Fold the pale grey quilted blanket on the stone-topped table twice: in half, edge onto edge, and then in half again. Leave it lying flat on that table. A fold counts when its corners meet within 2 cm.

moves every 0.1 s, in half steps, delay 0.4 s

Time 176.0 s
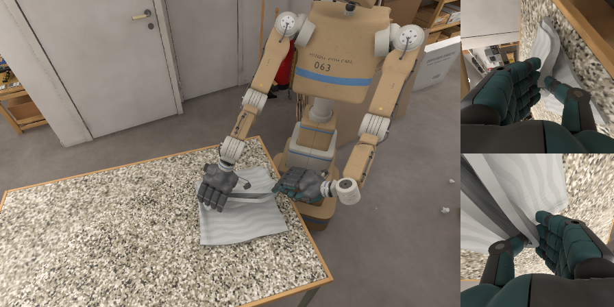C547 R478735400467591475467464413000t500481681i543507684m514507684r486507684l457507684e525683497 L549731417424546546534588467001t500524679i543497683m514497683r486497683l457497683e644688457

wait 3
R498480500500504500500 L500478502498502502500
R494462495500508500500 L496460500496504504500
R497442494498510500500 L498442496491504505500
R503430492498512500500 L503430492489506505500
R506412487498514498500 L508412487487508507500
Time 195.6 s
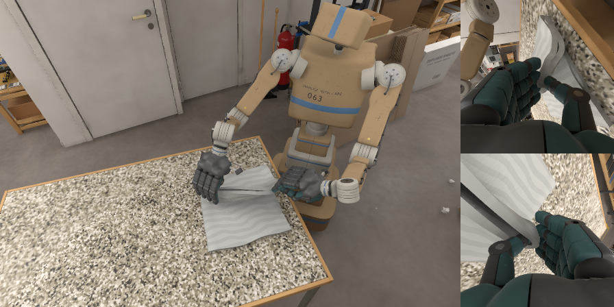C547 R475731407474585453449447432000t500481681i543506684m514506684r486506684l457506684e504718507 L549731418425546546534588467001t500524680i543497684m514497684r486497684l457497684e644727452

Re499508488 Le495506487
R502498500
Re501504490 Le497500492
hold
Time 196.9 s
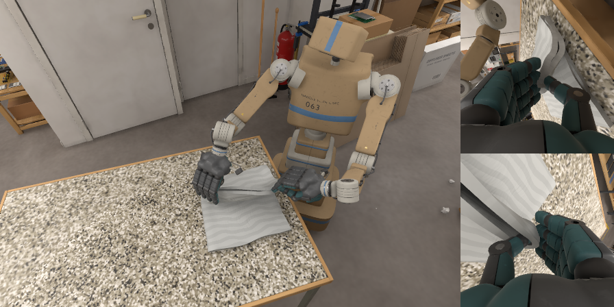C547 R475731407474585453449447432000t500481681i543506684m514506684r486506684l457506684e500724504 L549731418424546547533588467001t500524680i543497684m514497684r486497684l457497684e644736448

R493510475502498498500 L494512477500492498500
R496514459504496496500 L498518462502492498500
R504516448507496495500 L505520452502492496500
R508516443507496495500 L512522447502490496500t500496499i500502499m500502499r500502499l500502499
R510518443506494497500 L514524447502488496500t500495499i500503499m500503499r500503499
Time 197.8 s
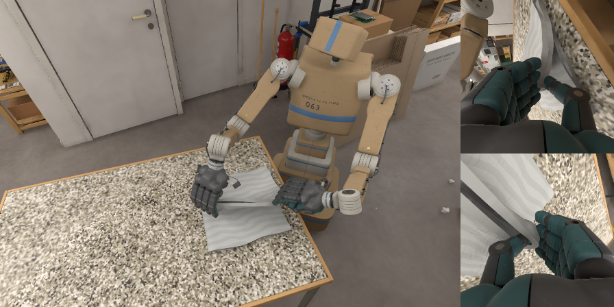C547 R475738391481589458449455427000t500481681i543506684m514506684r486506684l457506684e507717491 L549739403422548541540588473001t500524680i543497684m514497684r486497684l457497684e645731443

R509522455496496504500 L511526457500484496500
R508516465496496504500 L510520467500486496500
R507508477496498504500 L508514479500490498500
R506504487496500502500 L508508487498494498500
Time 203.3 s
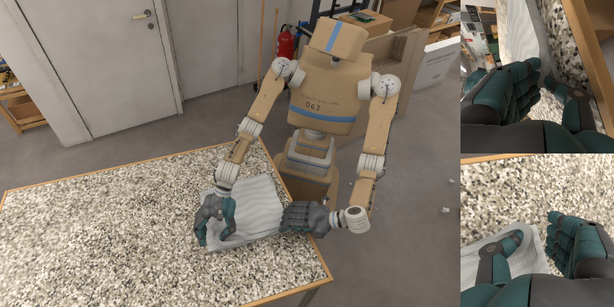C547 R479741367475585453403477510040t500465680i543531683m514531683r486531683l457531683e519705476 L552750385418551527548586482001t500524679i543497683m514497683r486497683l457497683e648728439

hold
hold
hold
Rt500501499
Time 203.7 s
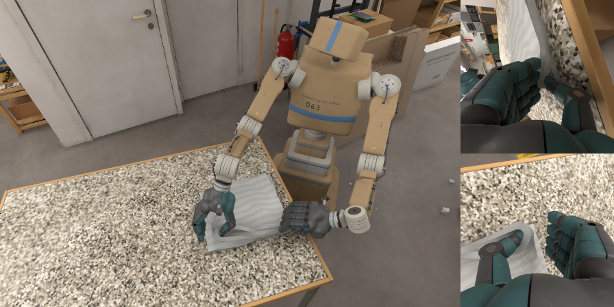C547 R479734368475585453403477510041t500465681i543531683m514531683r486531683l457531683e518703475 L552750385418551527548586482001t500524679i543497683m514497683r486497683l457497683e648728439

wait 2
Rt500501499
R502500504498500500500t500496500i500505500m500505500r500505500l500505500
R500508502498500498500t500489500i500510500m500510500r500510500l500510500
R498516500496500496500t500482499i500515500m500515500r500515500l500515500
R498522496496500496500t500475499i500517500m500517500r500517500l500517500
R500526498496500496500t500477498i500512500m500512500r500512500l500512500
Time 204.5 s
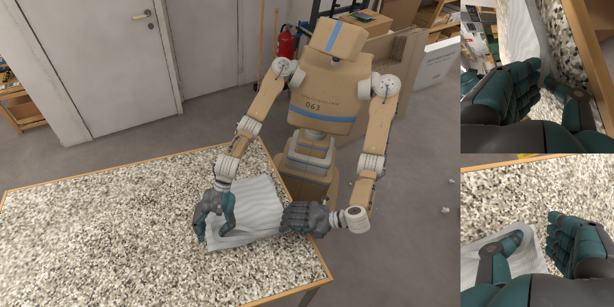C547 R479735368475585453403477510041t500465680i543531683m514531683r486531683l457531683e518703475 L552750385418551527548586482001t500524679i543497683m514497683r486497683l457497683e648728439

R502526498496500496500t500481498
R502524500496500496500
R502522500496500496500
R502516502498500496500t500498500
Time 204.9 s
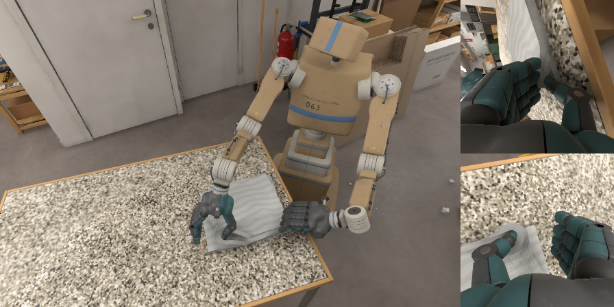C547 R478740366478585451402481510080t500444680i543550684m514550684r486550684l457550684e517704476 L552750385418551527548586482001t500524679i543497683m514497683r486497683l457497683e648728439

R505512507498500496500t500501501
R509504507498500496500t500504502
R513502508500500496500t500506502
R515496508t500506502
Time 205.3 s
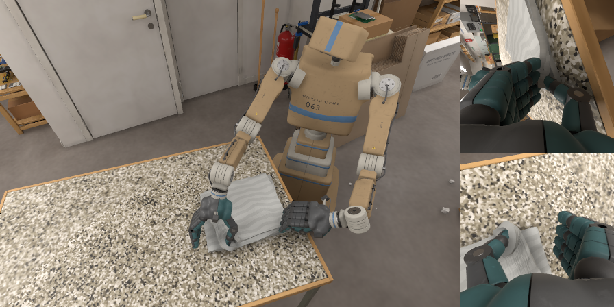C547 R478746366481585450402484510092t500434678i543552684m514552684r486552684l457552684e517705477 L552750385418551527548586482001t500524679i543497683m514497683r486497683l457497683e648728439

R517496508500500496500t500506501
R517494510t500506501
R515488510500500496500t500504500
R511490509502500496500
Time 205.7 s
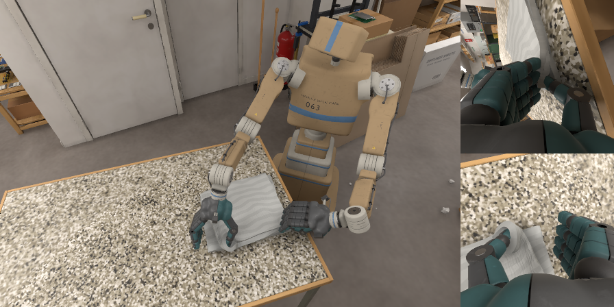C547 R479748366484585450401487510087t500439680i543552684m514552684r486552684l457552684e517707478 L552750385418551527548586482001t500524679i543497683m514497683r486497683l457497683e648728439

hold
R504494504
hold
hold
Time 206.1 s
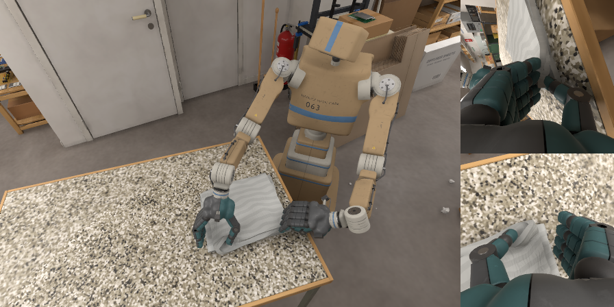C547 R482747367486586451401490510083t500443681i543552684m514552684r486552684l457552684e517708478 L552750385418551527548586482001t500524679i543497683m514497683r486497683l457497683e648728439

R504488500
R504478496
R504468496
R506460499
R504454504
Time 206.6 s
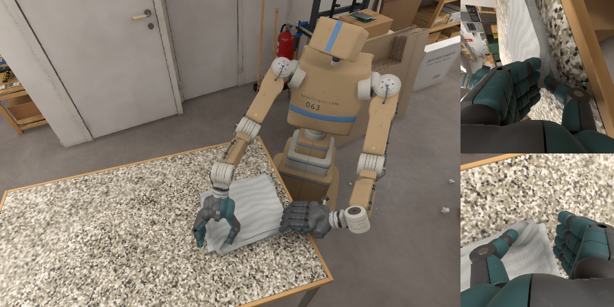C547 R482746367486586451401490510082t500444681i543552684m514552684r486552684l457552684e517707477 L552750385418551527548586482001t500524679i543497683m514497683r486497683l457497683e648728439

R501448510
R498450516
R498456520
R498474514
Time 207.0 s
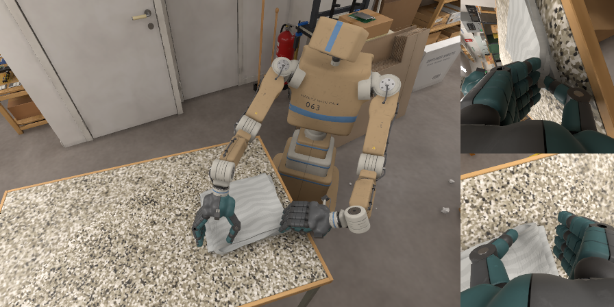C547 R482739366486586451401490510082t500444681i543552684m514552684r486552684l457552684e517702476 L552750385418551527548586482001t500524679i543497683m514497683r486497683l457497683e648728439

R501490506
hold
hold
R500510504498500504500
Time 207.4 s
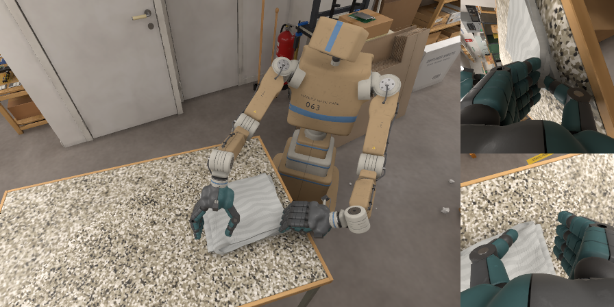C547 R481731369486586451401490510082t500444681i543552684m514552684r486552684l457552684e515701477 L552750385418551527548586482001t500524679i543497683m514497683r486497683l457497683e648728439

R496526504497500508500
R492542503499500510500
R490544501497500512500
R490546503497500512500
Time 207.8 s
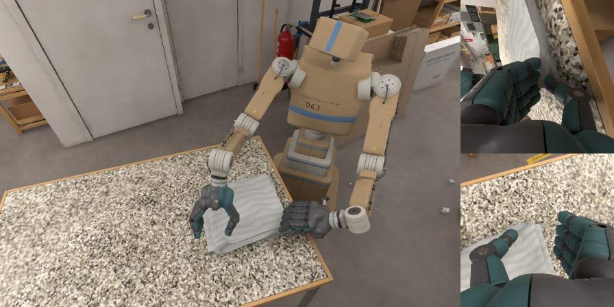C547 R481732369485586450401489510082t500444681i543552684m514552684r486552684l457552684e515702477 L552750385418551527548586482001t500524679i543497683m514497683r486497683l457497683e648728439

R490538501497500510500
R490532501499500506500
R492528503
R496520504
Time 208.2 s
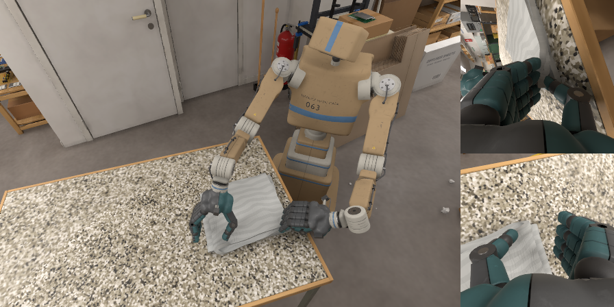C547 R478742368479584449402481510082t500444681i543552684m514552684r486552684l457552684e516709479 L552750385418551527548586482001t500524679i543497683m514497683r486497683l457497683e648728439

R498512502
R500504502498500502500
Rt500501500
hold
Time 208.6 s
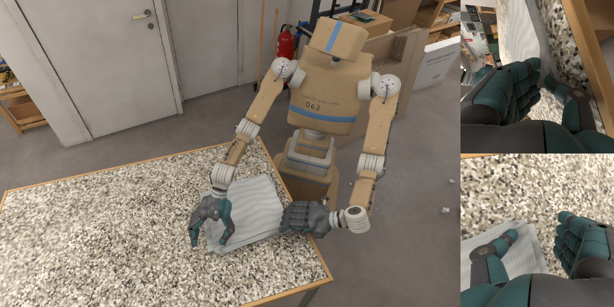C547 R475749368477583449403479510082t500444681i543552684m514552684r486552684l457552684e517711480 L552750385418551527548586482001t500524679i543497683m514497683r486497683l457497683e648728439

hold
hold
R502496504
R498496504
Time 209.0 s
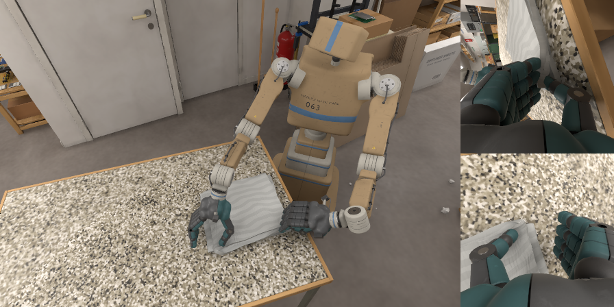C547 R475750368476582448403479510082t500444681i543552684m514552684r486552684l457552684e517712480 L552750385418551527548586482001t500524679i543497683m514497683r486497683l457497683e648728439

R493498505t500502500
R491496505
R489496505
R489496505
R491496505
R491496505
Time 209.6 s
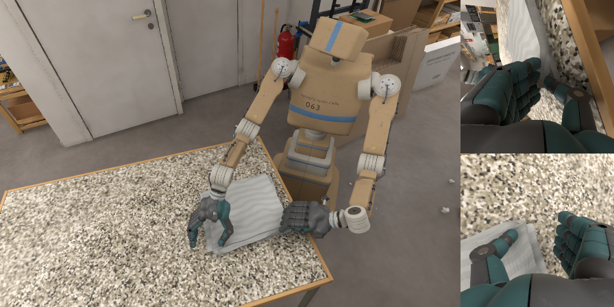C547 R474750368477582448403479510082t500444681i543552684m514552684r486552684l457552684e516711480 L552750385418551527548586482001t500524679i543497683m514497683r486497683l457497683e648728439

hold
Rt500502499
hold
hold
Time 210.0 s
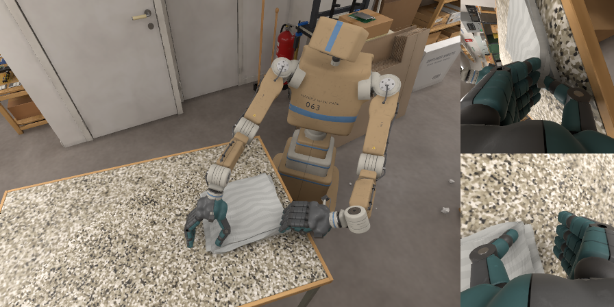C547 R471750368477582448403479510082t500444680i543552684m514552684r486552684l457552684e515709480 L552750385418551527548586482001t500524679i543497683m514497683r486497683l457497683e648728439

Rt500501500
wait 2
R502496504 L502496502
R498494504t500500501 L500496502
R495494506 L498496500
R493494505 L498496500
R493496505 L498496500
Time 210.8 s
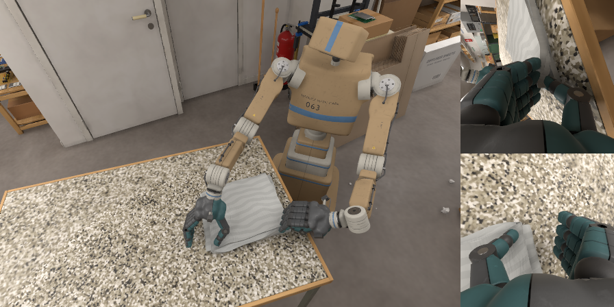C547 R470751368476582448403479510081t500445680i543552684m514552684r486552684l457552684e515709480 L552750385418551527548586482001t500524679i543497683m514497683r486497683l457497683e648728439

R495494506
L500494502
R502494504
R502490504
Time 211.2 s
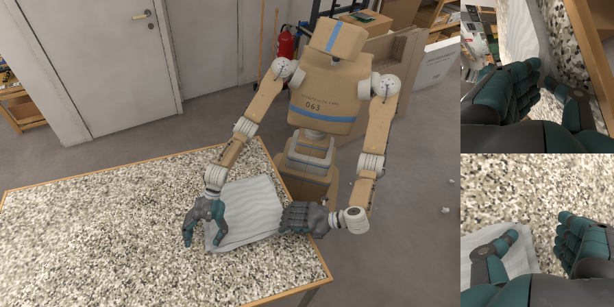C547 R469750368477582448403479510082t500444681i543552684m514552684r486552684l457552684e514708480 L551750385418551527548586483001t500524679i543497683m514497683r486497683l457497683e647726438

R502484504
R504474502
R504464504
R503454508
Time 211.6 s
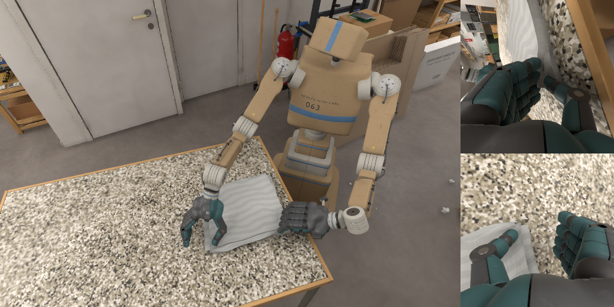C547 R468750369477582448403479510082t500444681i543552684m514552684r486552684l457552684e514708480 L551750384418551527548586482001t500524679i543497683m514497683r486497683l457497683e647726438

R503448512
R502448514t500500499
R502452516
R500470514
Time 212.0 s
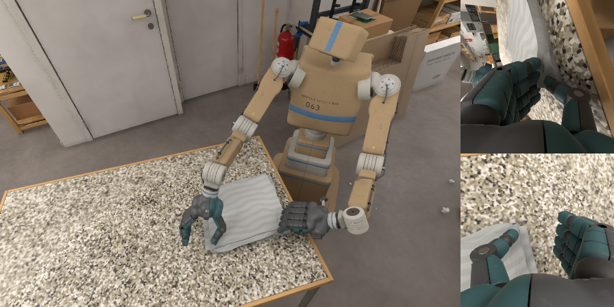C547 R468745369476582448403478510081t500445681i543552684m514552684r486552684l457552684e513706480 L551750384418551527548586482001t500524679i543497683m514497683r486497683l457497683e647726438

hold
hold
hold
hold
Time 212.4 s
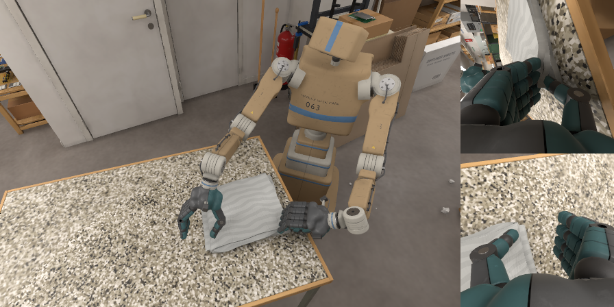C547 R467736371476582448403478510081t500445680i543552684m514552684r486552684l457552684e511705481 L551750384418551527548586482001t500524679i543497683m514497683r486497683l457497683e647726438

hold
hold
R506496505
hold
hold
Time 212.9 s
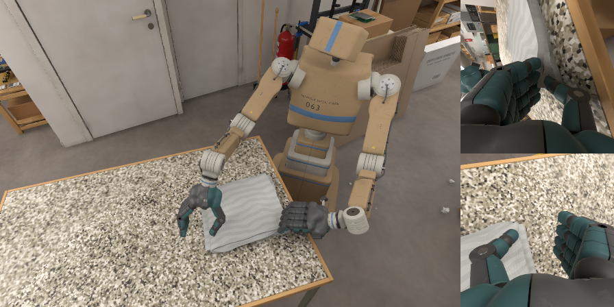C547 R467735371476582448403478510081t500445680i543552684m514552684r486552684l457552684e511705481 L551750384418551527548586482001t500524679i543497683m514497683r486497683l457497683e647726438

hold
R506514501
R506534499
R508548497
R508546497
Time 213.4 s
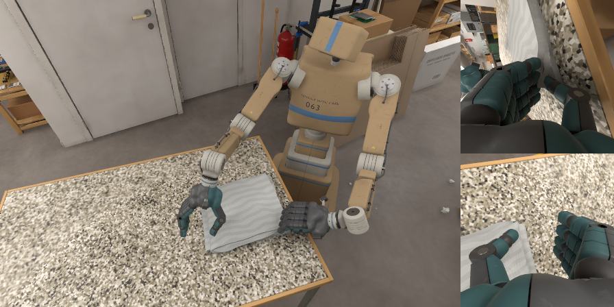C547 R467735372476582448403478510081t500445680i543552684m514552684r486552684l457552684e511705481 L551750384418551527548586482001t500524679i543497683m514497683r486497683l457497683e647726438

R508540499
R508532501500500500500
R506520503
R506512503
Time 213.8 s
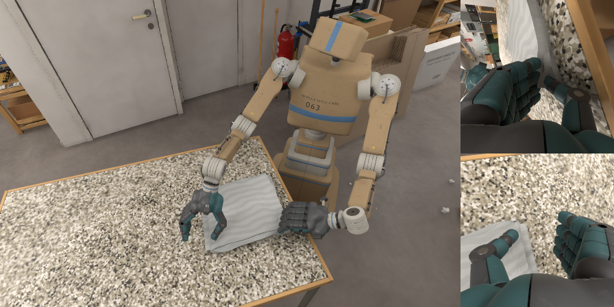C547 R468745370476583449403479510081t500445680i543552684m514552684r486552684l457552684e513708481 L551750384418551527548586482001t500524679i543497683m514497683r486497683l457497683e647726438

Rt500499501
hold
hold
hold
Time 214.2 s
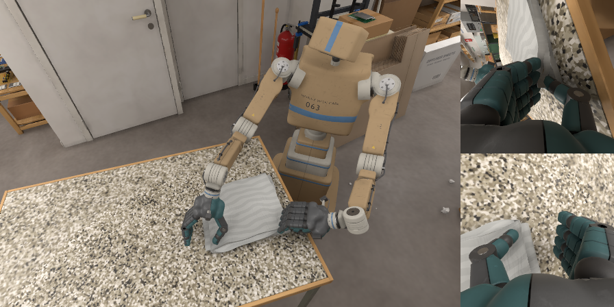C547 R469751370477583449403479510081t500445680i543552684m514552684r486552684l457552684e514710481 L551750384418551527548586482001t500524679i543497683m514497683r486497683l457497683e647726438

hold
Rt500498500
R504496504
R502496504
R498496504
R496496504t500498500
R495496506t500498500
R493496507
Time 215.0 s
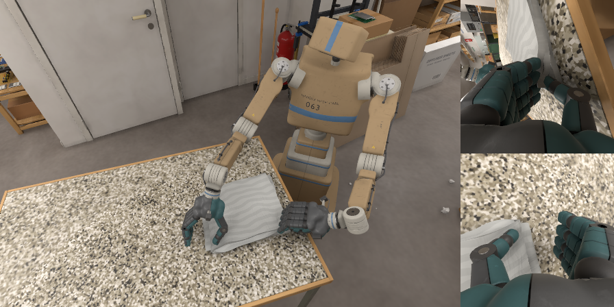C547 R469751370477583449403479510081t500445681i543552684m514552684r486552684l457552684e514710481 L551750384418551527548586482001t500524679i543497683m514497683r486497683l457497683e647726438

R493496507
R495496506t500501500
R498496504
Rt500502500
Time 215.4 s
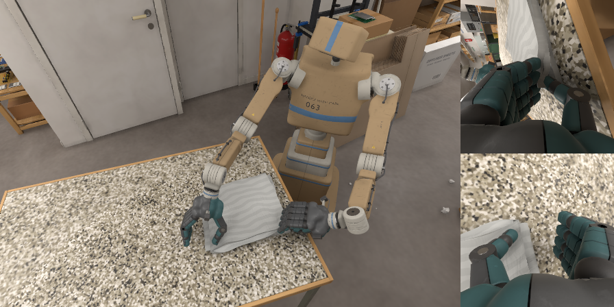C547 R468751370477583449403479510083t500443680i543552684m514552684r486552684l457552684e513709481 L551750384418551527548586482001t500524679i543497683m514497683r486497683l457497683e647726438

hold
R504496504t500503500
hold
Rt500504500
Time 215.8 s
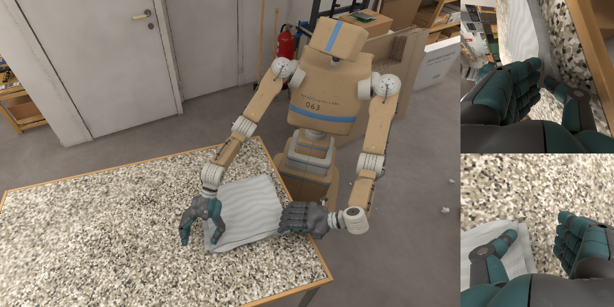C547 R466751370477583449403479510084t500442680i543552684m514552684r486552684l457552684e513708481 L551750384418551527548586482001t500524679i543497683m514497683r486497683l457497683e647726438

hold
R502494504
Rt500503500
R500494504t500503500
R498496504
R496494504
R498494504
R497494506
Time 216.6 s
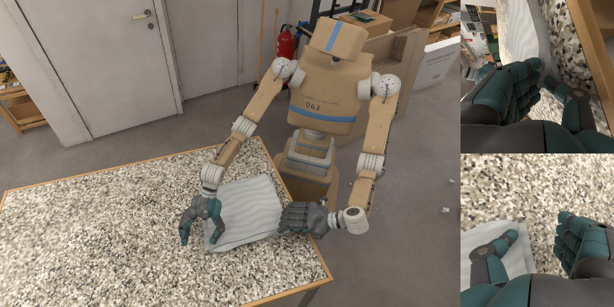C547 R466751370477583449403479510082t500444680i543552684m514552684r486552684l457552684e513708481 L551750384418551527548586482001t500524679i543497683m514497683r486497683l457497683e647726438

R499496506
R500496504
hold
R504494504
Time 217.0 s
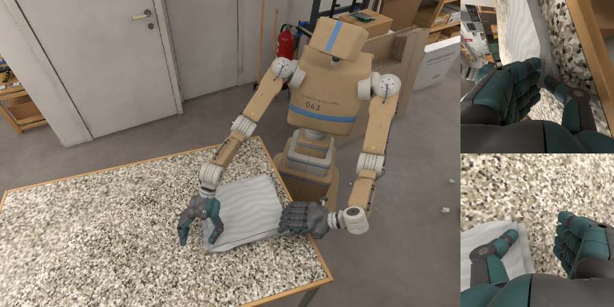C547 R465750370477583449403479510081t500445680i543552684m514552684r486552684l457552684e512707481 L551750384418551527548586482001t500524679i543497683m514497683r486497683l457497683e647726438

hold
Rt500500501
R504492504 Lt500498500i500501500m500501500r500501500l500501500
R504486504t500499500 L502494502t500503500i500491501m500491501r500491501l500491501
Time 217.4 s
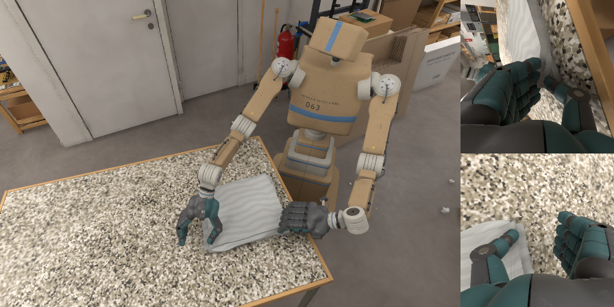C547 R464750370477583449403479510080t500446680i543552684m514552684r486552684l457552684e512707481 L551750384418551527548586482001t500524679i543497683m514497683r486497683l457497683e647726438

R504474504 L500492502t500510501i500477501m500477501r500477501l500477501
R503460506 L498490504t500513501i500472500m500472500r500472500l500472500
R503446510 L498490504
R502436520t500499500 L500490504i500487499m500487499r500487499l500487499
R501430530 L500490504
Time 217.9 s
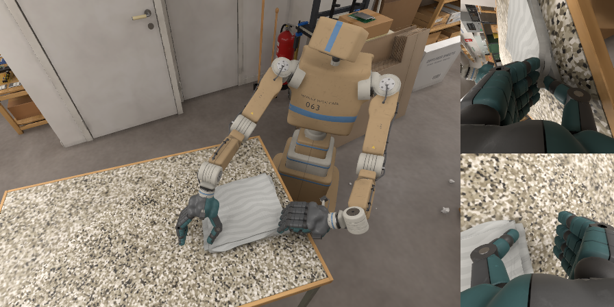C547 R464748370477583449403479510081t500446681i543552684m514552684r486552684l457552684e512706481 L550750384418551527548586482011t500526680i543488684m514488684r486488684l457488684e647726438

R495430546 L499490506t500503500
R492434557 Li500499500m500499500r500499500l500499500
R490446567 L500492504
R492456570 L500492504
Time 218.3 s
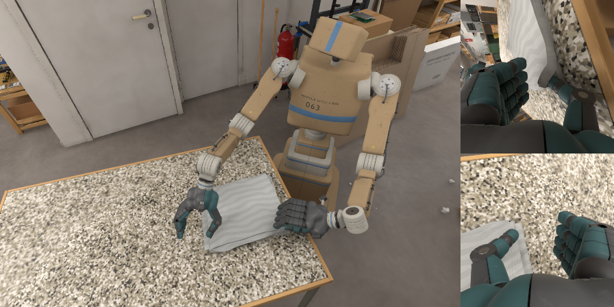C547 R464736374476582449403478510081t500445681i543552684m514552684r486552684l457552684e509705483 L550749384418551527548586482043t500536680i543467683m514467683r486467683l457467683e646725438

R490468567 L500490504
R492478557 L502492504
R495486542 L502490504
R499492526 L502492504
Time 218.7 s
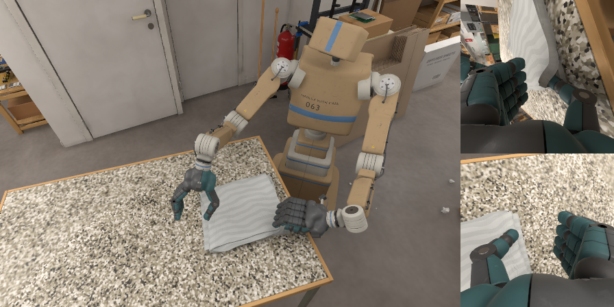C547 R461724387476582448403478510081t500445681i543552684m514552684r486552684l457552684e500708491 L549747385418551527548586482046t500537680i543466683m514466683r486466683l457466683e646725438

R500496514 L502494502
hold
hold
hold
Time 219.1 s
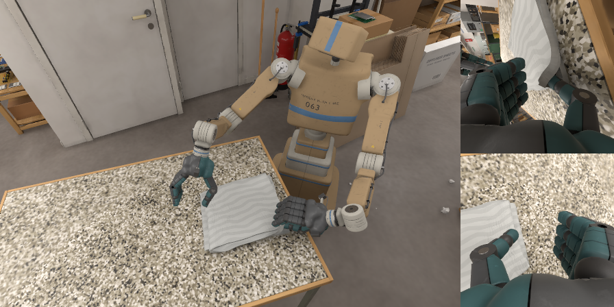C547 R460721396476582448403478510081t500445681i543552684m514552684r486552684l457552684e495710498 L549746385418551527548586482046t500537680i543466683m514466683r486466683l457466683e646725438

L510496501
L516496500
L525496497
L531496493
L539496490
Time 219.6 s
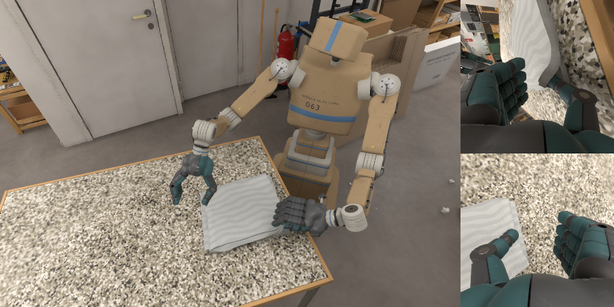C547 R459721397477583449403479510081t500445681i543552684m514552684r486552684l457552684e495710499 L548746385418551527548586482046t500537680i543466683m514466683r486466683l457466683e646725438

L547492489
L556486486
L564476483
L566464481
